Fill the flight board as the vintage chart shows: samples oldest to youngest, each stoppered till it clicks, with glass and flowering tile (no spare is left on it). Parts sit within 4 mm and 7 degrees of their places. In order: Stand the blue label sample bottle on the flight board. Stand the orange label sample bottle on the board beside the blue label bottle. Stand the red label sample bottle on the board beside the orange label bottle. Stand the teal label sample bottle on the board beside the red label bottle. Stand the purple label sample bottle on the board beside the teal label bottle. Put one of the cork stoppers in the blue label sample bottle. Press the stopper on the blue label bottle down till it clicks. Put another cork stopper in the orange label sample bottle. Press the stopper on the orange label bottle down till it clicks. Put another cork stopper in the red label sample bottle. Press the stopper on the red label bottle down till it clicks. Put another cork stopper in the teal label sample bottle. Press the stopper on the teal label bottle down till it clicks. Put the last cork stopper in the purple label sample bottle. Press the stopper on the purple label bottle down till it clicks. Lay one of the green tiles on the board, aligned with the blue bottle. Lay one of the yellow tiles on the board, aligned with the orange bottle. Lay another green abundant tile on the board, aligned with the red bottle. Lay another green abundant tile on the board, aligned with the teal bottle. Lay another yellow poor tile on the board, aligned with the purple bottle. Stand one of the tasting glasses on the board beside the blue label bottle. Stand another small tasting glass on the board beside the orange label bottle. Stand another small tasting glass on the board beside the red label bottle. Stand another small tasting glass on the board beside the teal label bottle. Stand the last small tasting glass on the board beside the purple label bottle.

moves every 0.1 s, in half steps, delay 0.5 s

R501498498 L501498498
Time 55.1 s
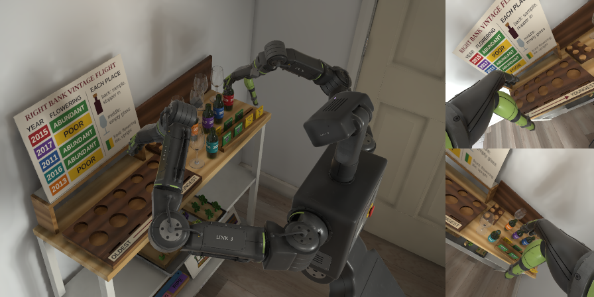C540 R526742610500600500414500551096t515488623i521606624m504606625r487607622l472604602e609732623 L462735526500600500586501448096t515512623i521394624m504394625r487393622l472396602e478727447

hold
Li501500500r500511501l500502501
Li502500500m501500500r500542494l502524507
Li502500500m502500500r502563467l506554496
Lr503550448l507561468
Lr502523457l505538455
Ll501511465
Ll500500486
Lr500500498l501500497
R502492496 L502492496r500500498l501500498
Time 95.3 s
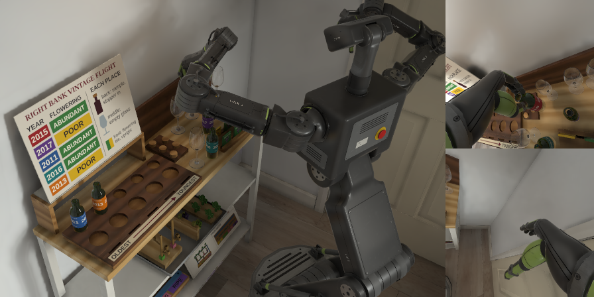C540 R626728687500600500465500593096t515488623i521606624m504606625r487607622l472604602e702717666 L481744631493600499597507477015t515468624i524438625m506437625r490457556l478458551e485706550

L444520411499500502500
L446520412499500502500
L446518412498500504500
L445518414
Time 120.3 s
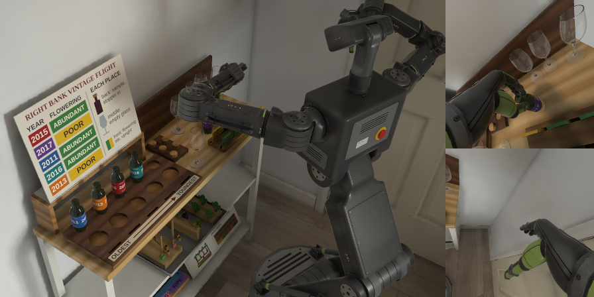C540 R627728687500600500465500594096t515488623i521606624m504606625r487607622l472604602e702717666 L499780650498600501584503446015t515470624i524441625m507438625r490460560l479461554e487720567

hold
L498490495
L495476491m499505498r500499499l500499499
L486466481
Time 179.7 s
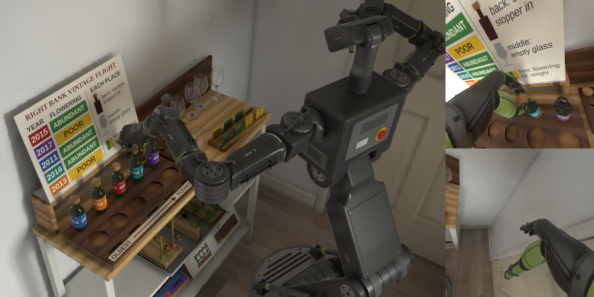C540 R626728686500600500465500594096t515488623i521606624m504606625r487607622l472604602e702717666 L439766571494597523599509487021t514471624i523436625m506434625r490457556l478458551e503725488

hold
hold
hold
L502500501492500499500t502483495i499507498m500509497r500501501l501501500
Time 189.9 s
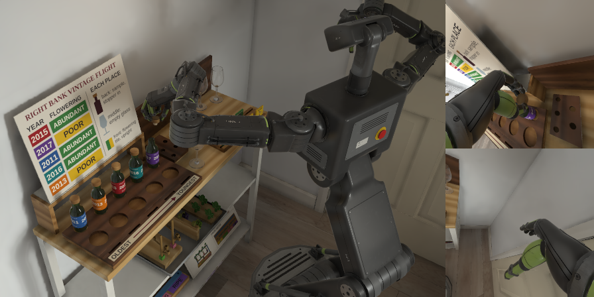C540 R626728687500600500465500593096t515488623i521606624m504606625r487607622l472604602e702716666 L453759603484599496599516499020t514472624i524437626m506435625r490458556l478459551e485716525

L502500494
hold
hold
L501510498502500501500
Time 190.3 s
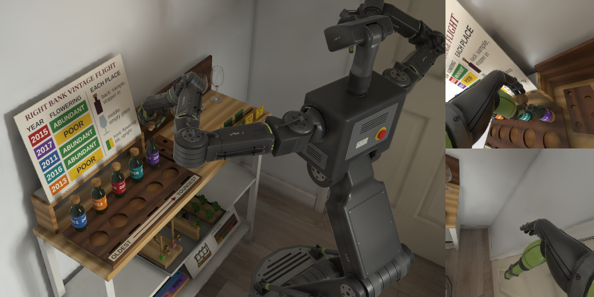C540 R626728686500600500465500593096t515488623i521606624m504606625r487607622l472604602e702716666 L452759593477597496595521478020t514471624i524437626m506435625r490458556l478459551e489719511

L501522498
L503526497501500503500
L503524499
L503516499501500503500
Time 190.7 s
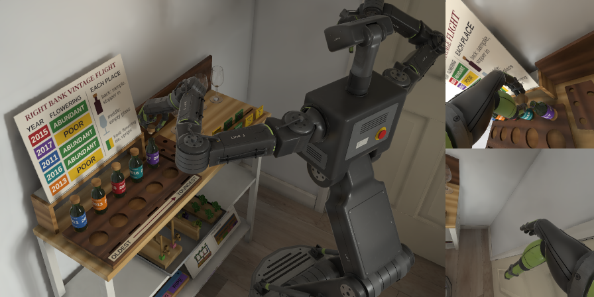C540 R626728687500600500465500594096t515488623i521606624m504606625r487607622l472604602e702716666 L452759591477597496595522477021t514472624i524437625m507435625r490458556l478459551e489720510

L503508499
L504504500
L504502500
L504500500502500496500
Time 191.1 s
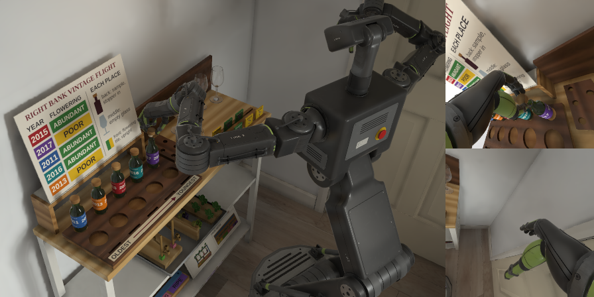C540 R626728687500600500465500593096t515488623i521606624m504606625r487607622l472604602e702716666 L452764591476597497595523477021t514472624i524437625m507435625r490458556l478459551e490721509

L503500499503500493500
L497502497504500484500
L493502497504500480500
L494500498504500486500
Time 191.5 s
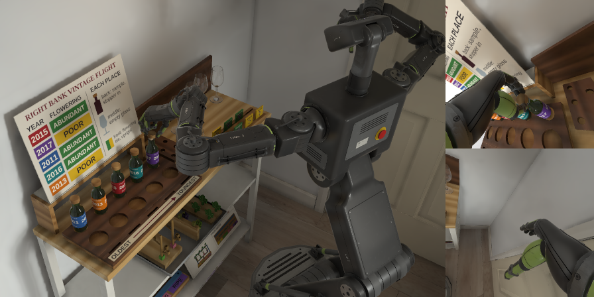C540 R626728687500600500465500593096t515488623i521606624m504606625r487607622l472604602e702716666 L452766592475597497594524477021t514472624i524437625m507435625r490458556l478459551e490721510

hold
hold
hold
hold
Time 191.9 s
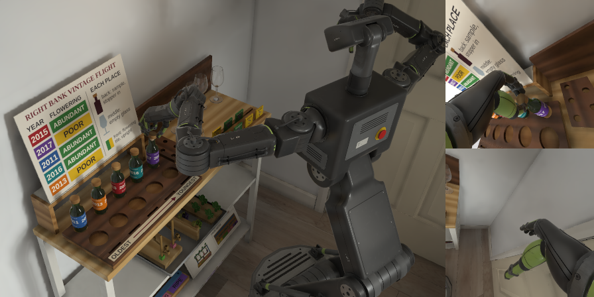C540 R626728687500600500465500593096t515488623i521606624m504606625r487607622l472604602e702716666 L452767591483599499596516478021t514472624i524437625m507435625r490458556l478459551e490721509

hold
hold
hold
L499502497500500494500t503481494i499509498m499510496l500500501
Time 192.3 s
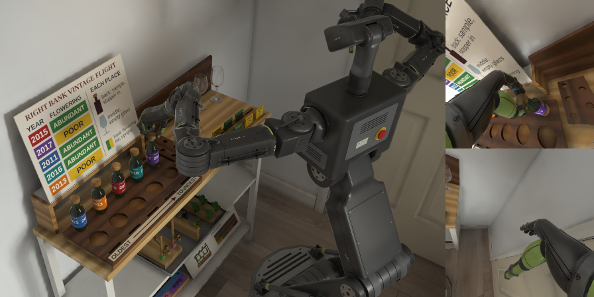C540 R626728687500600500465500594096t515488623i521606624m504606625r487607622l472604602e702716666 L452768591487599500597513478021t514472624i524437625m507435625r490458556l478459551e490721508

L497506497501500487500t502482494m499509496
L497502497502500490500t501494499i499503499m500503499l501500500
L499496497t500502500i500499499m501499500l500500499
L501488498t500504500i500496499m501497500
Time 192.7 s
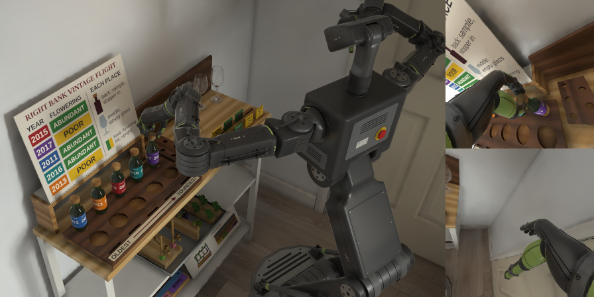C540 R626728687500600500465500594096t515488623i521606624m504606625r487607622l472604602e702716666 L452768591487599500597513478021t514472624i524437625m507435625r490458556l478459551e490721508

L503484499t500505500i500495500m500495500
L502482496500500496500
L502482496499500491500t500502500i500497500r500502502l500500502
L502488496i500498500r500501504l501501503
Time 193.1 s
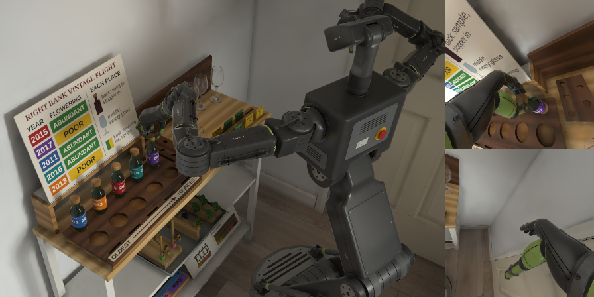C540 R626728687500600500465500593096t515488623i521606624m504606625r487607622l472604602e702716666 L451769591493600501597507478021t514472624i524437625m506435625r490457556l478459551e490721508

Li500498500l501502506
Lt501500500r500501506l501501503
Lt501494500i500505500m500505500r500501507l501501506
Lt501490500i500510500r500501505
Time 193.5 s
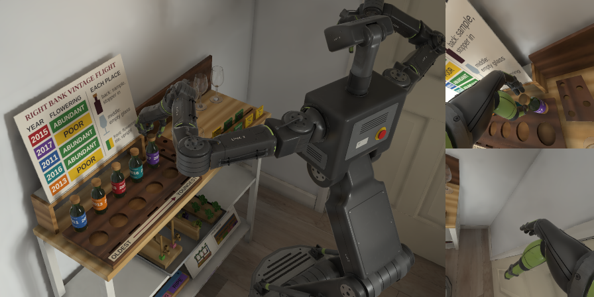C540 R626728687500600500465500594096t515488623i521606624m504606625r487607622l472604602e702716666 L451766591496600501597505478031t514477624i524432625m506430625r490457556l478459551e490721508

Lt500493500i500504500m500505500
Li500504500m500505500l500500501
Li499500500m500503500
Lt501492498i499505499m500504498r500500499l500500499
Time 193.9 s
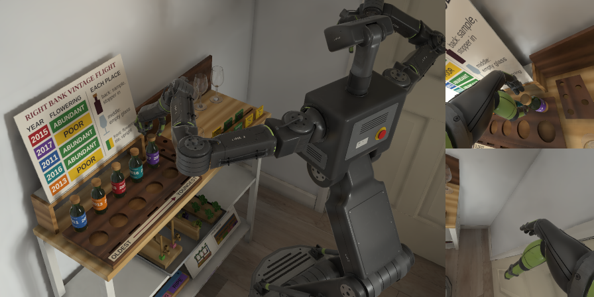C540 R626728687500600500465500594096t515488623i521606624m504606625r487607622l472604602e702716666 L451765591497600501597503478032t515477624i524430625m506430625r490459562l478460556e490721508

Lt500498500i500502500m500502500r499500500l501500500
Lt501491497i499505499m500505498r500500499l500500499
Lt499502501i500500501m500501501r500500501l500500501
Lt500492498i499503499m500503499r500500499l500500499
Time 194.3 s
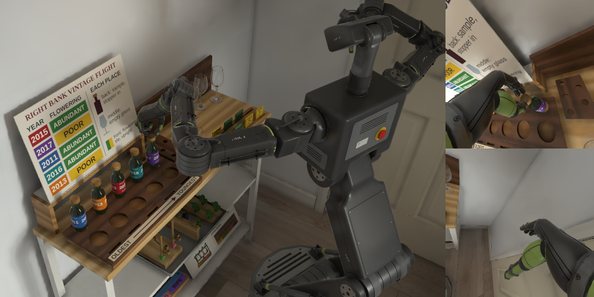C540 R626728687500600500465500593096t515488623i521606624m504606625r487607622l472604602e702716666 L451765591497600501597503478017t515469624i524437625m506437625r490460566l479461560e490721508

Lt499505502i501498501m500498501r500500501l500500501
L501500498t500504501
L501502498
L501508498
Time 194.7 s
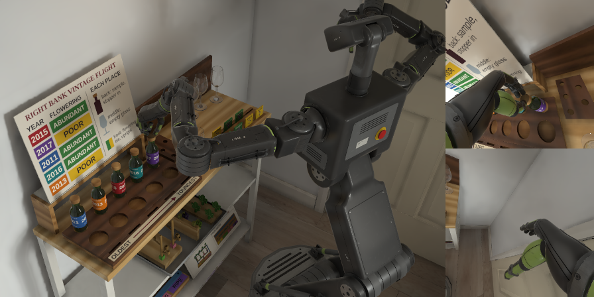C540 R626728687500600500465500593096t515488623i521606624m504606625r487607622l472604602e702716666 L451765591497600501597503478006t516463623i523442625m506441624r490460565l479461559e490721508

L503512499
L503514499
L503518499
L503524497
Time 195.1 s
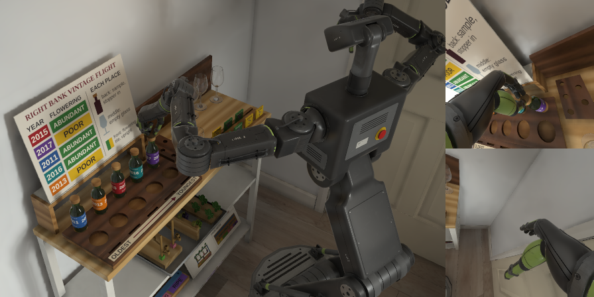C540 R626728687500600500465500594096t515488623i521606624m504606625r487607622l472604602e702716666 L451765591497600501597503478010t515466624i524440626m506440625r490460566l478461560e490721508

L503530497i500499500
L502532496m500499501
L502532496m500499503
Lt500496499i500502499m500498502r500500499l501500499
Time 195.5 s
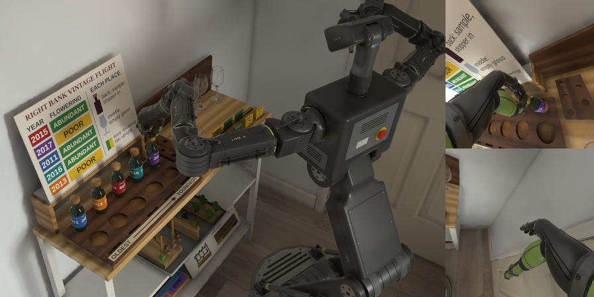C540 R627728686500600500465500593096t515488623i521606624m504606625r487607622l472604602e702716666 L451767591496600502597504478012t515467624i524440625m506440625r490460566l478461560e490721508

Lt501489497i499505499m500500501r500500497l501500497
Lt502482494i499508497m500504499
Lt502479493i498510497m500506499r500500497l501500497
L502528496r500500497l501500497
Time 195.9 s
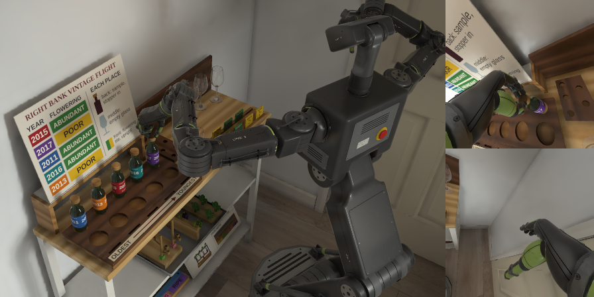C540 R627728686500600500465500593096t515488623i521606624m504606625r487607622l472604602e702716666 L451767591495600502597505478012t515468624i524441625m506441623r490460566l478461560e490721508

L500522496m500502500r500500497
L498512495t503488496i498510497m500499501r500500497l500500498
L498502495t502492498i499507498m500496502r500500497l500500498
L500492496t502496499i499506499m500495502l500500498
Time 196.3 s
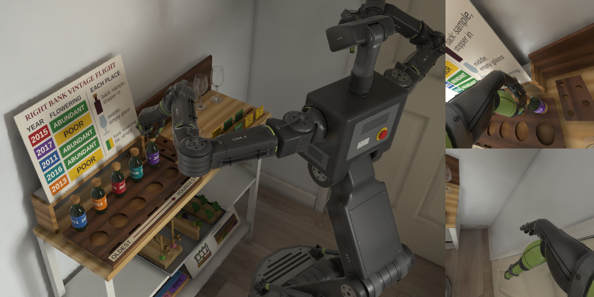C540 R627728686500600500465500594096t515488623i521606624m504606625r487607622l472604602e702716666 L451767591495600502597505478007t515464623i524440625m506442622r490460564l479461557e490721508

L501486498t501498500i499504499m500495502r500499498l500499498
L502482501t501501500i499503499m500496501l500499499
L508478506500502500500t500502501i500499500m500499501r499498500l500499500
L519474512t500511502i501491501m500495501r499498506l500501507
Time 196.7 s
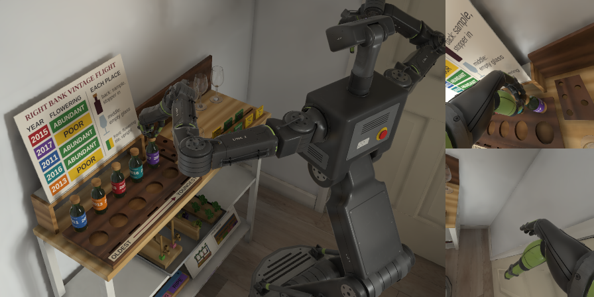C540 R627728686500600500465500594096t515488623i521606624m504606625r487607622l472604602e702717666 L452767591496600502597504478005t514462623i524440625m506445622r490460560l479461554e490721508

L534482527500504500500t500510501r500500508e493486521
L549492543500506500500
L565500556499508502500r500501503
L578506563499512502500
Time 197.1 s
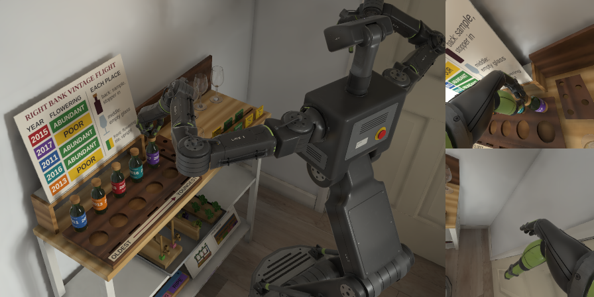C540 R626728687500600500465500593096t515488623i521606624m504606625r487607622l472604602e702716666 L451765591497600501597503478005t515461623i523443625m506440624r490460558l479460552e490721508

L582510569502516501500
L583514570502516501500e485486567
L584518568502518501500e488488575
L582518567501518503500e490492576
